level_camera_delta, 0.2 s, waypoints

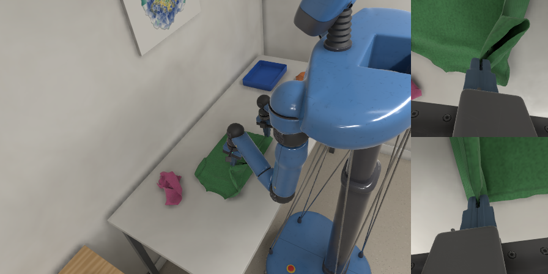R 151 1231 1289, 5 100 -3, -84 6 54, 3. L -50 1142 1024, -14 99 9, 83 16 -53, 2. Base. Camera 2086, -11 68 73, 99 16 0

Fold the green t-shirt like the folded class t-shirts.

R492504505499499498497 L475515515498500497498 B500500500
